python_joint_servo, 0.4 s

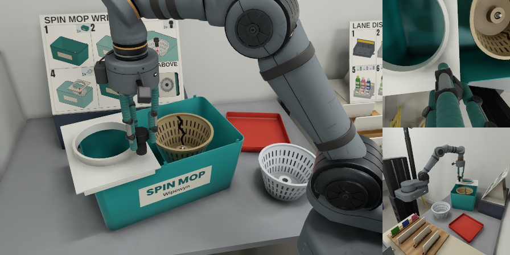R joints -63 8 32 67 -30 98 -29, 366 483 258, -1 0 -100, 81 -58 0, 38. Torso joints 672. Camera -190 466 691, 79 -14 -59, -16 -99 2
arm.servo_j([-1.107, 0.142, 0.557, 1.167, -0.519, 1.710, -0.505])
arm.gripper.move(0.038)
torso.move(0.672)

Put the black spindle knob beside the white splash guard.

arm.servo_j([-1.149, 0.162, 0.571, 1.239, -0.470, 1.588, -0.309])
arm.gripper.move(0.028)
